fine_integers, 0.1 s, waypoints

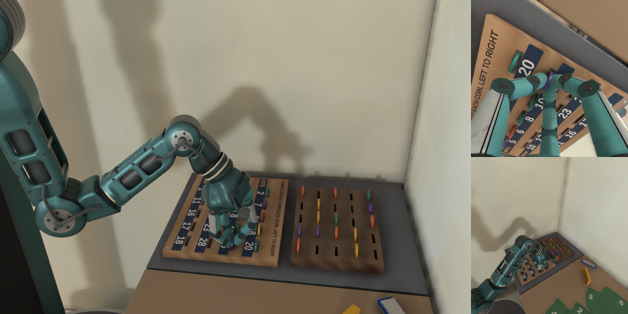R 396 157 33, 2 1 -100, -98 -18 -2, 0, tips 0 -12 152, 6 3 151, -6 3 151. Base. Camera 679 -511 628, -32 81 -49, 94 35 -4
39644,15746,3291,-24029,19929,-237,43,0,-1207,15173,585,338,15145,-582,336,15138,0,0,0

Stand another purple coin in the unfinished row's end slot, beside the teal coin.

39649,15749,3187,-24028,19924,-243,31,0,-1332,15179,689,340,15148,-686,338,15140,30,0,-3
